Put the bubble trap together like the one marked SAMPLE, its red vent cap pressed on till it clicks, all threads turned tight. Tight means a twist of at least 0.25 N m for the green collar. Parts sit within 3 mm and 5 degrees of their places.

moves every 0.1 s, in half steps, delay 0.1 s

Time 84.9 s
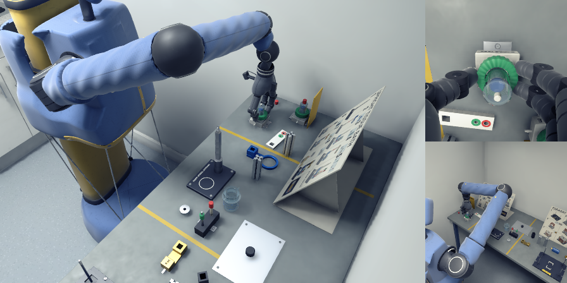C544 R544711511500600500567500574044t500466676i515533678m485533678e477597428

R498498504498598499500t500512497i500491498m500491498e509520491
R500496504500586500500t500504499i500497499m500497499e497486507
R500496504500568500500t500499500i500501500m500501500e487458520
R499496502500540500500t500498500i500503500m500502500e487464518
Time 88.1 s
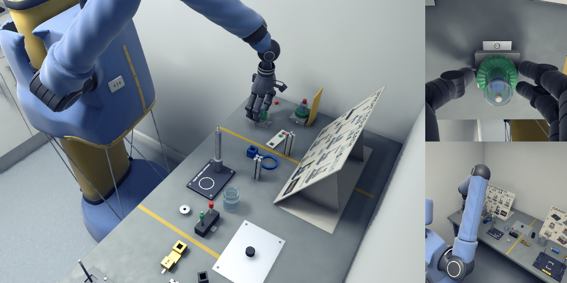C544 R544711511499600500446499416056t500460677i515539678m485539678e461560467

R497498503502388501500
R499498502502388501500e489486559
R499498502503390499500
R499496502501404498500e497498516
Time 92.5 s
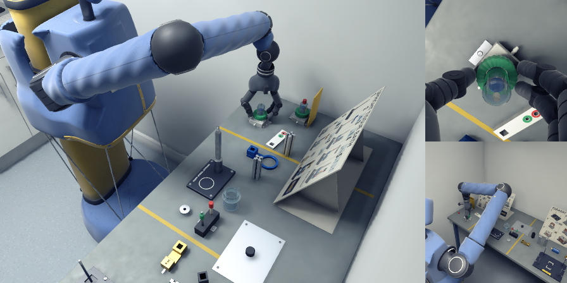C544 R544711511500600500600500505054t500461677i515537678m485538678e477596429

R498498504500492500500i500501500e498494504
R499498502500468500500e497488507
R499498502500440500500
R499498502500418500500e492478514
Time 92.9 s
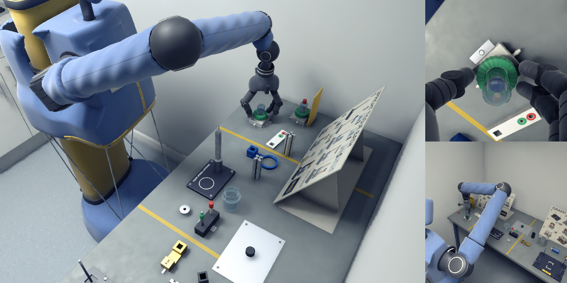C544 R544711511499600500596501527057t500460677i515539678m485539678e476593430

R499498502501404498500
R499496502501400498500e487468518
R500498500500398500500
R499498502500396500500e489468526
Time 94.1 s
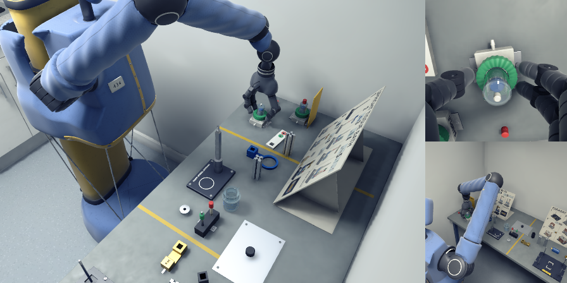C544 R544711511499600500419500558057t500460677i515539678m485539678e467572447

R501498503501394498500
R498496504500394500500e486468546
R498498504500394500500
R498498504501394498500
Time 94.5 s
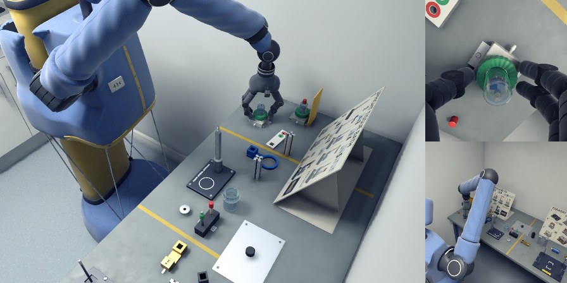C544 R544711511499600499401499485057t500460677i515539678m485539678e464565457

R498498504503392499500e487476544
R499498502502392501500
R498498504500392500500
R498498504501390498500e488478552
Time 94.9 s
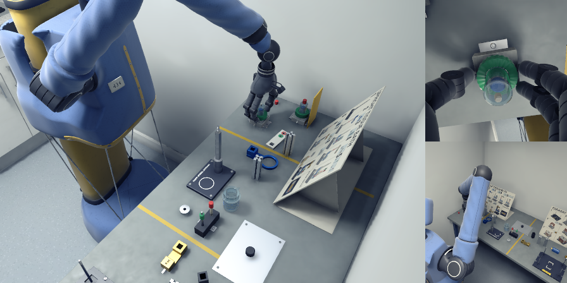C544 R544711511499600500432499426057t500460677i515539678m485539678e462561464

R497498503503388499500
R497496501503388499500e488482556
R499498502500388500500
R499498502500392500500
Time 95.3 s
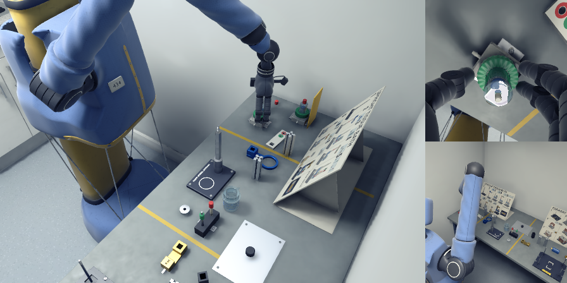C544 R544711511500600500506500400057t500460677i515539678m485539678e458556476

R499498502500408500500e501502503
R498496499503430499500t500505500i500495500m500494500e512512459
R498498499503462499500e512514453
R497498501500486500500t500505500i500495500m500494500e512512468
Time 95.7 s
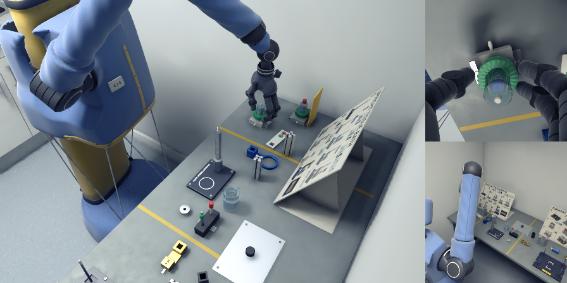C544 R544711511500600500562500422052t500462677i515537678m485537679e457555479

R498498504t500505500i500495500m500494500e511514476
R500498504500508500500t500501500i500499500m500499500e515516467
R498498504500530500500t500509498i500493499m500492498e525532434
R499498502500558500500t500516495i500487497m500485496e533548405
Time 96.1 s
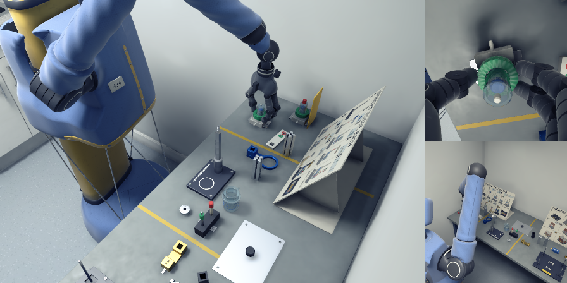C544 R544711511500600500561500420047t500465677i515534678m485535679e459557472

R500500500497584501500t500522493i500482495m500480494
R499498502497600501500
R498498504497606501500t500522493m500481495
R498498504498608499500
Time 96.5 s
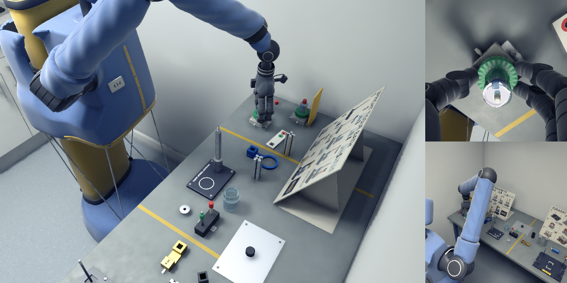C544 R544712511500600500494500400044t500467676i515532678m485533678e465567454

R499498502498608499500i500483495
R499498502497608501500
R499498502499608502500e520538465
R498498504499606502500
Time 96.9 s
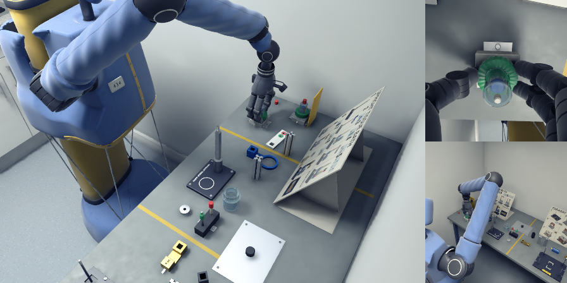C544 R544712511500600500433500426044t500467676i515532678m485533678e468573447

R497498503497606501500
R498498504497608501500e520538474
R498498504497608501500
R498498504499606502500
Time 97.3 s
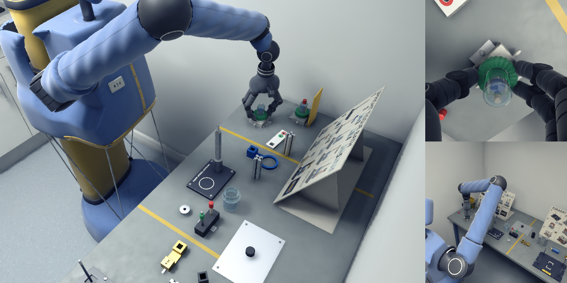C544 R544712511500600500400500504044t500466676i515532678m485533678e472582438

R498498504499606502500e518538475
R498498504499604502500
R498498504499600502500e515530485
R498498504499596502500e510520491
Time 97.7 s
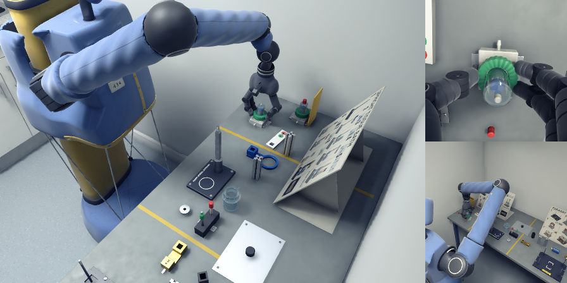C544 R544712510500600500423500564044t500466676i515532678m485533678e474587434

R498498504499592502500
R498498504499594502500e511528485
R498498504500598500500
R498498504500602500500
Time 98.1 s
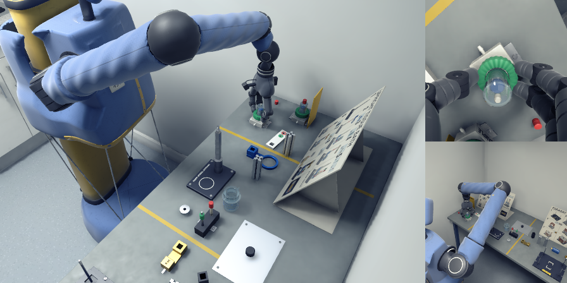C544 R544712511500600500490500600044t500466676i515532678m485533678e476593430

R498498504500602500500e514536484
R501498503499602502500
R501498503499602502500
R501498503500602500500e511534485
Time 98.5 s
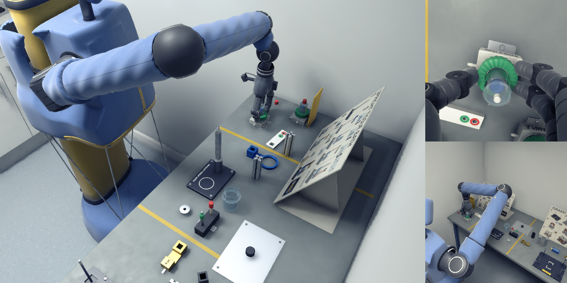C544 R544712511499600499552501586044t500466676i515532678m485533678e478598428

R499498502498602499500
R499498502498602499500e509524491
R501498503500590500500e497490503
R499496502500574500500e486456518
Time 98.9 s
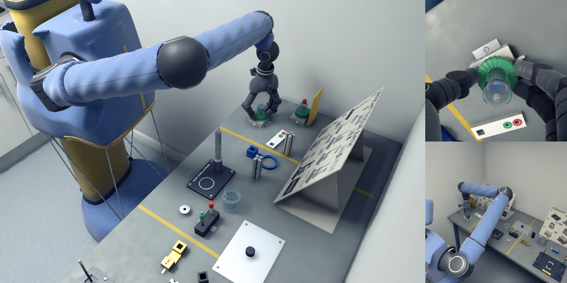C544 R543712511500600500595501531044t500466676i515532678m485533678e480604426

R498496504500544500500e488464517
R500498500498520499500
Ri500486496m500480494
hold
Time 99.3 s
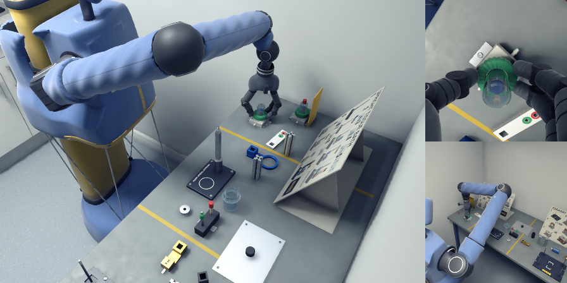C544 R544712511500600500600500506043t500466676i515531677m485533679e478597429

Rt500524492i500485496m500478493
R500498500500510500500t500525492i500483496m500477493
R500498500500518500500t500526491i500483495
R499498497498522499500
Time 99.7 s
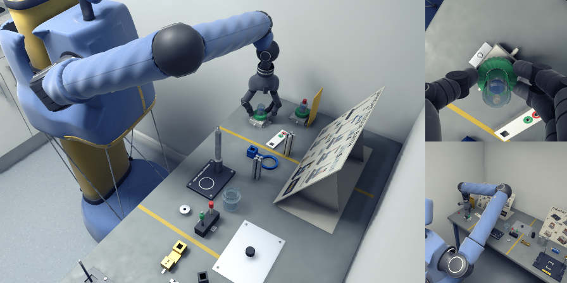C544 R544711511499600500600500503043t500466676i515530677m485533679e478598428

R499500497498522499500
hold
R500500500500508500500
hold
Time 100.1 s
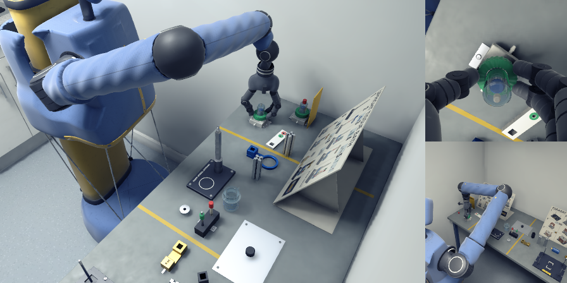C544 R544711511500600500600500493042t500466676i515530677m485533678e478599427

hold
Rt500513496i500492498m500489497
Rt500499500i500499500m500499500
Rt500499500i500501500m500501500
Rt500498500i500503500m500503500
Rt500497500i500504500m500504500
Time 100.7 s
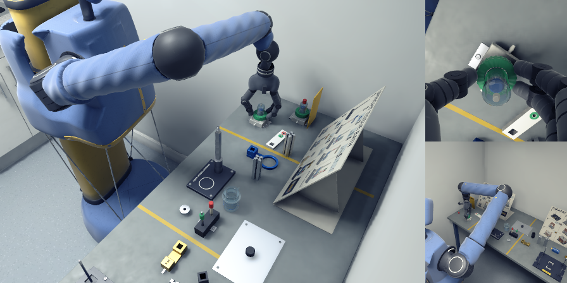C544 R544711511500600500600500492046t500464676i515532678m485534678e478599427

Rt500495500i500506500m500506500
Rt500495500i500506500m500504500
Rt500498500i500504500
hold
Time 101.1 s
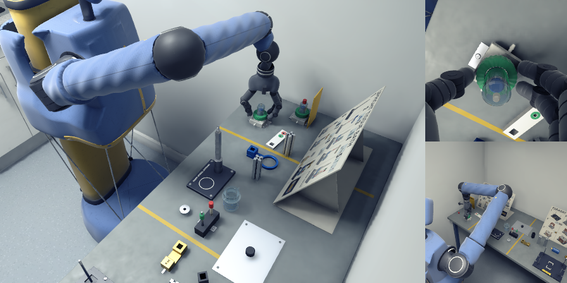C544 R544712511500600500600500491057t500459676i515538678m485539678e478599427

hold
R499490502
R499474502
R499456502e487472510
R498444504e475444522
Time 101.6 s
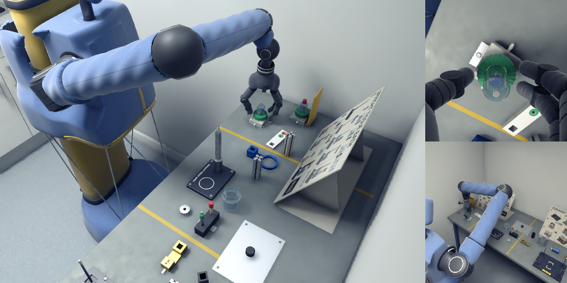C544 R544708511500600500600500491057t500459676i515539678m485539678e477598427

R498432504500498500500e467430529
R501418507500494500500e468436527
R506424511500478500500e479452528
R515442520500456500500e492462538
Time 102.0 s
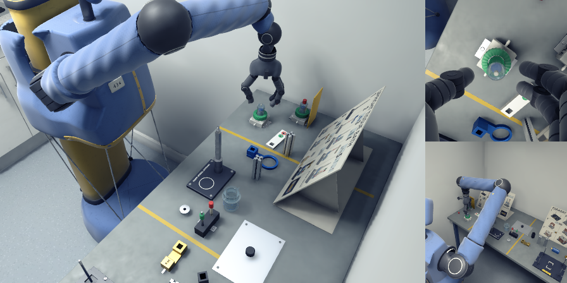C544 R544692512500600500600500498057t500459676i515539678m485539678e470582433

R521464527500440500500e499470548
R523478532500434500500e503476552
R522486534500432500500e506480551
R525488533500434500500e507482549
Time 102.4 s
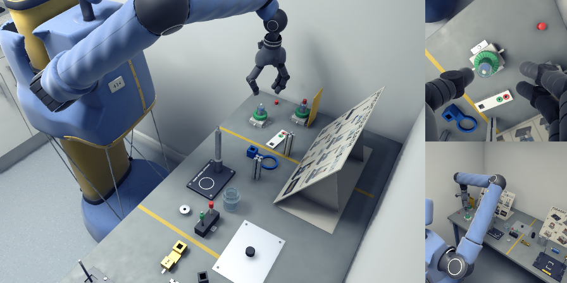C544 R548687517499600500593501536057t500459676i515539678m485539678e469577441

R525492533501434498500t500508500i500492500m500491499e507484549
R525494533501434498500t500512500i500489500m500487499e504486550
R522496534501432498500t500512500i500489500m500488500e506486551
R523498532500432500500t500510500i500489500m500490500e508490552
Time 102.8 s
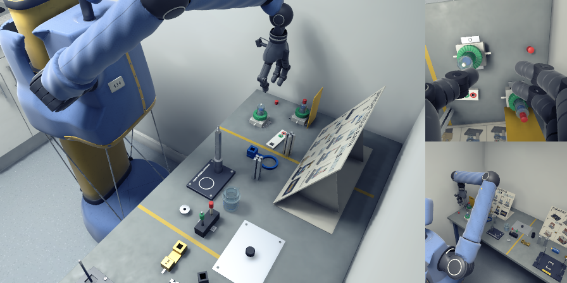C544 R554686523500600500566500575041t500468676i515531678m485531678e470573452

R525502533500432500500t500507498i500495499m500495499e508492552
R525506533501434498500t500502500i500498500m500497500e507494553
R523508532501434498500t500504499i500497499m500496499e507494549
R519512530501434498500t500513496i500489497m500489497e508498547
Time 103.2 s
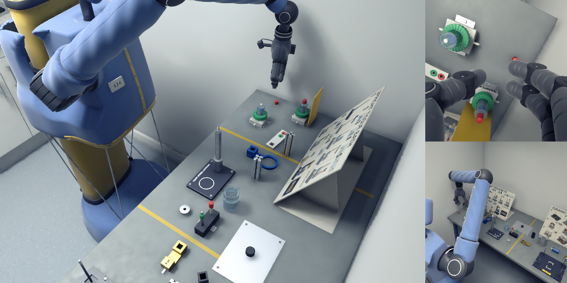C544 R559687530499600499516501599026t500475676i515525677m485523678e471570466

R518518528501432498500t500501500i500499500m500499500e508500545
R517524525501432498500t500508498i500494499m500493499e509502543
R516526523503432499500t500493503i500504502m500505502e509504539
R513530519503434499500
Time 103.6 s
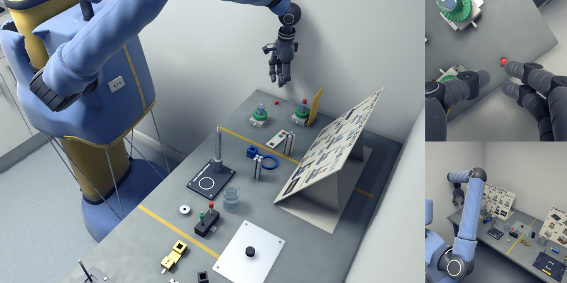C544 R563691535500600499474500596013t500483674i515519676m485518677e472569473

R509538515501436498500
R506546511501440498500e521522516
R502548510500454500500e528532501
R503542503500476500500
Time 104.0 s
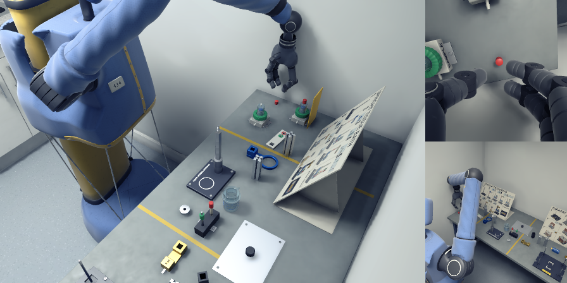C544 R565700538499600500434500575023t500476676i515522678m485522678e474571479

R501528503
R499512502
R497500501501500498500
hold
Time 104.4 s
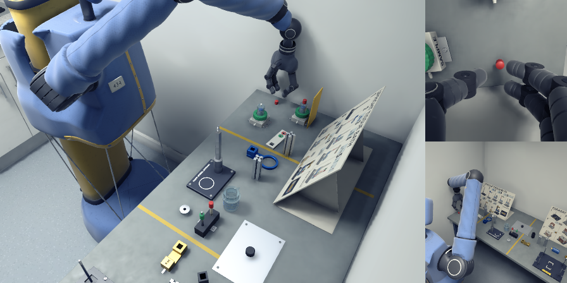C544 R566706538499600500430500571023t500476677i515522678m485522678e477575479

hold
R497498501
R497500501t500503500i500497500m500497500
R497514503t500506498i500496499m500496499e517522490
R496530505t500503500i500498500m500497500e528538482
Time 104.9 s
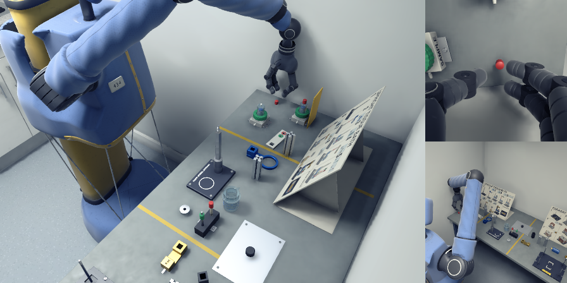C544 R566705538500600500430500571023t500477677i515522678m485522678e477575478

R498546505t500507498i500495499m500495499e531544483
R498550504t500514494i500489496m500489496
R497544503t500502500i500499500m500498500
R497530501t500494503i500503502m500504502
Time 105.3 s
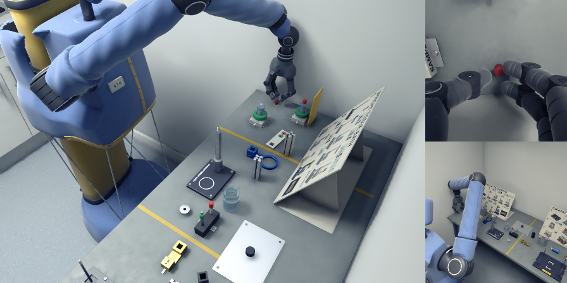C544 R565714539500600500430500571008t500486674i515516676m485515677e482582475

R497514501t500490504
Rm500504501
hold
hold
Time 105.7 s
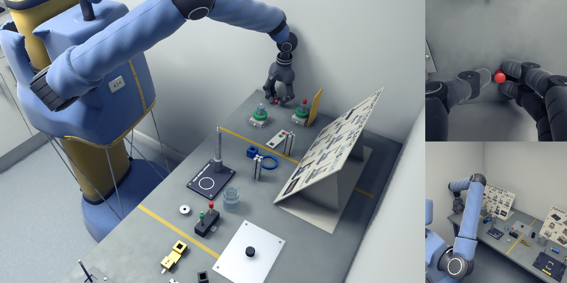C544 R565718539500600500430500571014t500481676i515518678m485518678e484584475

R498498499t500497501i500501500
Rt500502501i500496500m500496500
R497498501t500503501i500495500
Rt500504500i500495500m500495500
Rt500505500i500495500m500495500
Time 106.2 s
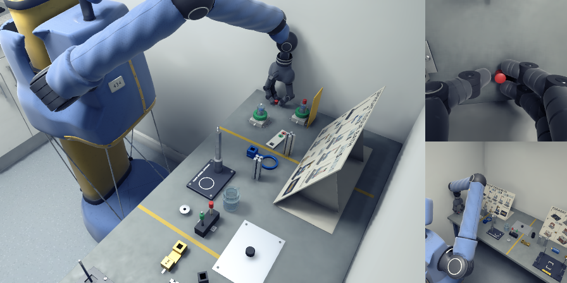C544 R565718539500600500430500571009t500483677i515514678m485515678e484584475

Rt500505500i500495500m500495500
Rt500505500i500495500m500495500
Rt500501500i500498500m500499500
Rt500503499i500498499m500498499
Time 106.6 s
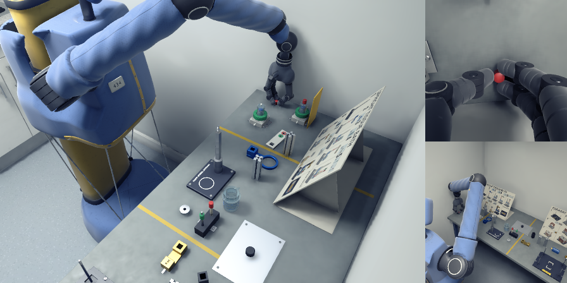C544 R565718539500600500430500571003t500486677i515511679m485512679e484584475

Rt500503498
Rt500505499i500497499m500497499
Rt500504499
hold
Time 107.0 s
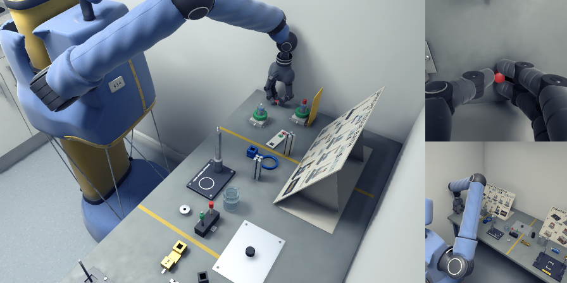C544 R565718539500600500430500571002t500487677i515511678m485511678e484584475

hold
R497484501
R497466501
R498442499
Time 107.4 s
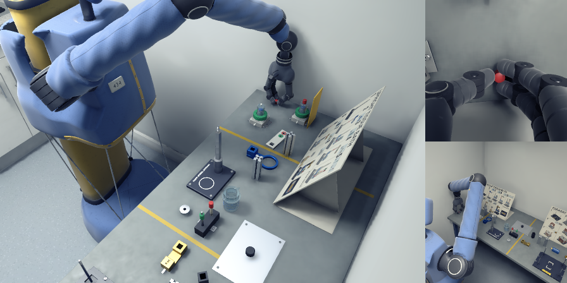C544 R565716539500600500430500571001t500487677i515511679m485511678e483584475

R496424498
R492404492e463450505
R485390485
R473388468
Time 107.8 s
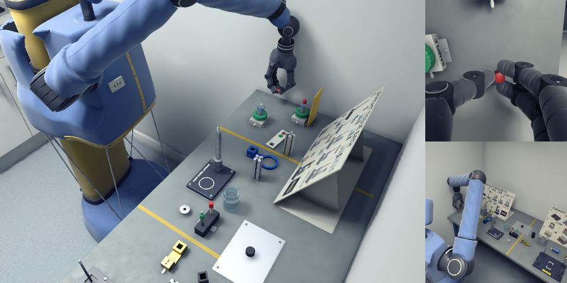C544 R564700537500600500430500571001t500487677i515511679m485511678e477576474

R458402451
R441434430
R431466419e444462425
R433488420e451472428
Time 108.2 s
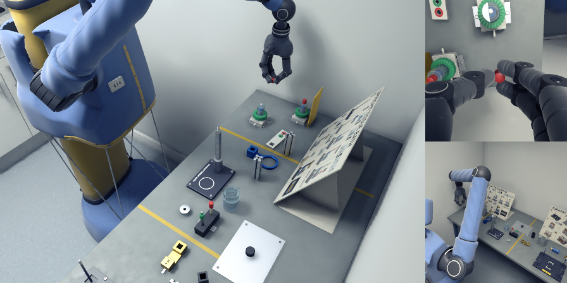C544 R554683526501600500430500571001t500487677i515511679m485511678e465563466

R442498433e461482439
R459502454
R475504473
R487504490
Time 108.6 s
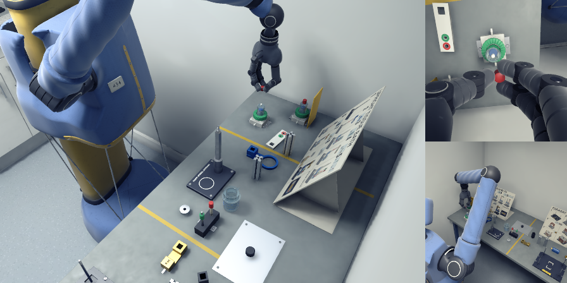C544 R544683513500600500430500571001t500487677i515511679m485511678e455558452

hold
hold
hold
R503510497
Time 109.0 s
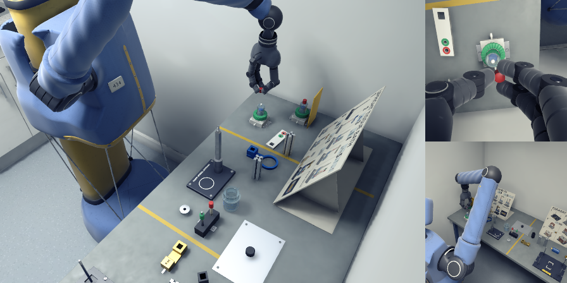C544 R543683512500600500430500571001t500487677i515511679m485511678e454558450

R507524494
R508540492
R507546494
R503542499
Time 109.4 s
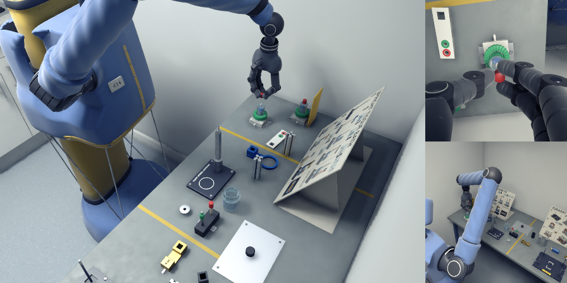C544 R544691510499600500430500571001t500487677i515511679m485511678e458562448

R501530503
R498518504
R499514502e507508503
R499510502
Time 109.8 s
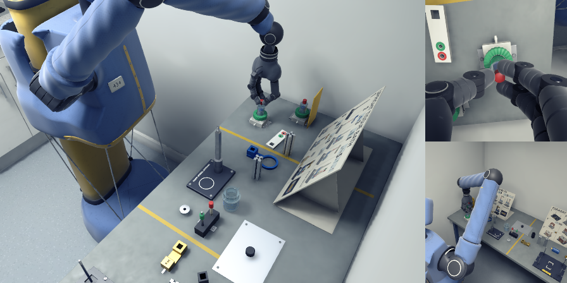C544 R545696510500600500430500571001t500487677i515511679m485511678e460565448

R499508502
R499506502
R499502502
hold
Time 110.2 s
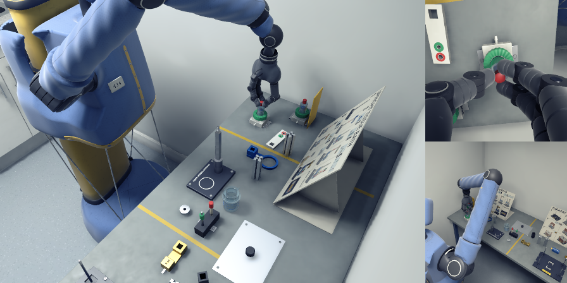C544 R545697510500600500430500571001t500487677i515511679m485511678e461565448

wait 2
Rt500501499i500500499m500500499
Rt500496500i500504500m500504500
Rt500493500i500507500m500507500
Rt500493500i500508500m500507500
Ri500507500m500506500
Ri500503500m500503500
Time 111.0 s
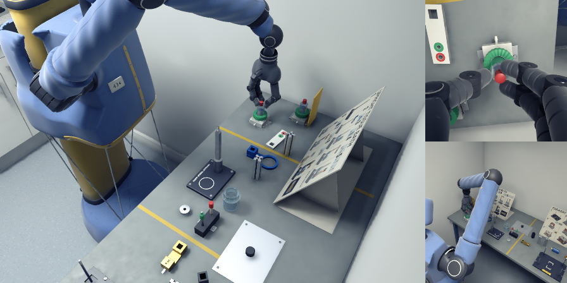C544 R545698510500600500430500571012t500481677i515516678m485517678e461565448

Rm500501500
Ri500499500m500499500
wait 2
R499482502
R498466505
